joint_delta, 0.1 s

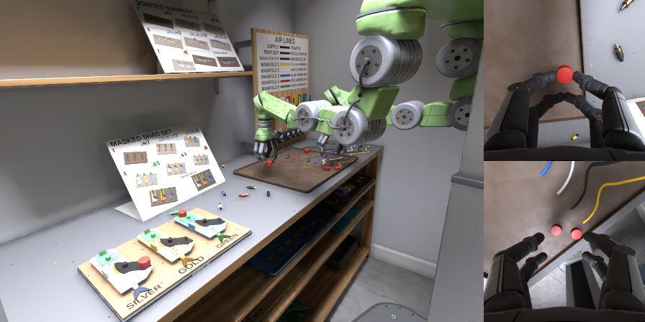R joints -9 -16 88 36 127 138 -109, 504 -133 90, 0 0 -100, -43 -90 0, 60, tips 19 -38 147, 18 38 147, -18 38 147, -18 -38 147. L joints -4 21 60 22 46 -128 -35, 620 156 89, 0 0 -100, -9 100 0, 21, tips 18 19 146, 18 -18 146, -18 -5 142, -18 7 142. Torso joints 674. Base. Camera -306 820 439, 83 -48 -29, -52 -85 -6

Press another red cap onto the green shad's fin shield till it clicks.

R500501498499500499501501t500500500i500500500m500500500r500500500 L500501499500500500500485t500487495i500520492m500507497r500493497 B500500500
